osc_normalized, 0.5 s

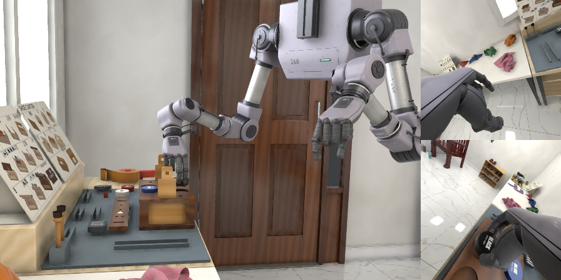R 424 -238 148, -4 1 -100, 45 89 0, 46, tips 15 15 124, 23 77 125, 5 76 125, -12 42 56, -28 39 51. L 381 300 294, 1 0 -100, -100 0 -1, 38, tips 15 -10 124, 24 -82 125, 5 -44 74, -11 -40 66, -27 -38 59. Base. Camera 1228 884 438, -63 -77 -12, -77 63 2

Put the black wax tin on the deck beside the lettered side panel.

[0.006, -0.004, -0.034, -0.004, -0.004, 0.019, 0.35, 0.000, 0.000, 0.000, 0.000, 0.000, 0.000, 0.000, 0.000, 0.000, 0.000, 0.000, 0.000, 0.000, 0.000, 0.000, 0.000, 0.000, 0.000, 0.000, 0.000, 0.000, 0.21, 0.000, 0.000, 0.000, 0.000, 0.000, 0.000, 0.000, 0.000, 0.000, 0.000, 0.000, 0.000, 0.000, 0.000, 0.000, 0.000, 0.000, 0.000]
